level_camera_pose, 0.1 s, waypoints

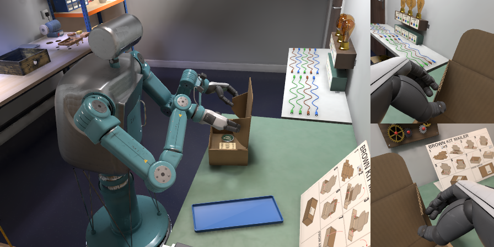R 136 643 1005, 69 58 43, 53 1 -85, 23, tips 17 28 124, 22 67 126, 8 64 125. L 162 644 1190, 55 58 -60, -73 -1 -69, 24, tips 16 -29 124, 21 -70 126, 5 -66 123. Base. Camera 1582, -4 52 85, 100 8 0
R534661501569558543553501415023t500500500i500500500m500500500 L540661547555558440427499431024t500500500i500500500m500500500 B500500500

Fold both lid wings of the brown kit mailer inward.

R534661503565558548559501419046t497484499i499515498m498508500 L540661545551558436422499437049t499517500i499488497m500486502
